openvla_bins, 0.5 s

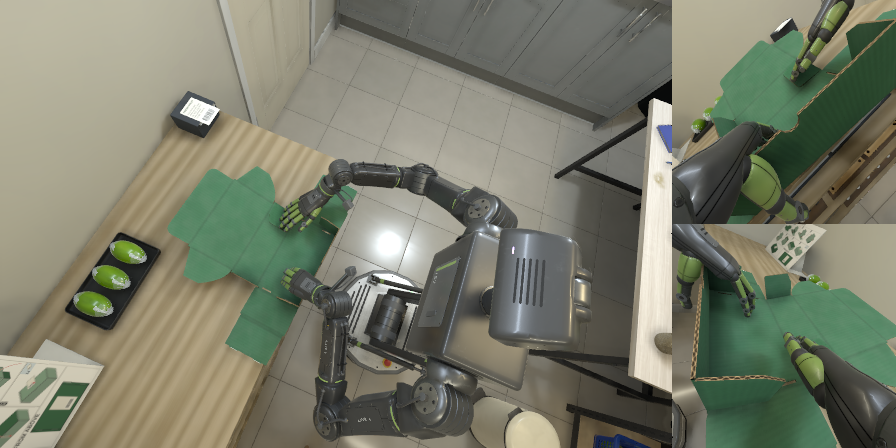R -82 -9 1079, -4 52 86, -92 32 -23, 30, tips 56 104 74, 27 143 97, 5 154 101, -18 145 97, -40 123 85. L -102 190 1011, -15 28 95, 80 60 -5, 96, tips 16 8 123, 21 -106 124, 4 -110 125, -13 -107 121, -28 -104 102. Base. Camera 1885, 9 -32 -94

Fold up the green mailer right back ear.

119 131 128 129 130 129 80 128 128 128 128 128 128 128 128 128 128 128 128 128 128 128 128 128 128 128 128 128 228 128 128 128 128 128 128 128 131 128 128 128 128 128 128 128 128 128 128
